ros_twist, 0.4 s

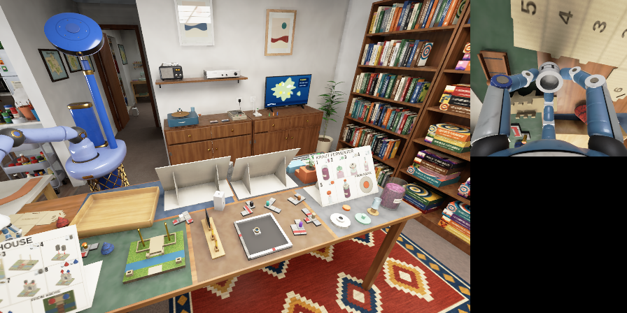R 635 -171 63, -2 -2 -100, -87 50 0, 37, tips 0 -26 147, 24 15 146, -21 13 146. Base. Camera 1525 638 801, -84 26 -47, 30 95 -2

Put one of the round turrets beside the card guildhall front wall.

twist: {linear: {x: 0.039, y: 0.012, z: -0.035}, angular: {x: 0.00, y: 0.00, z: 0.00}}
gripper: {position: 0.022}
thumb: {thumb_x: 0.000, thumb_y: 0.000, thumb_z: 0.000}
index: {index_x: 0.000, index_y: 0.000, index_z: 0.000}
middle: {middle_x: 0.000, middle_y: 0.000, middle_z: 0.000}
cmd_vel: {linear: {x: 0.000, y: 0.000}, angular: {z: 0.000}}
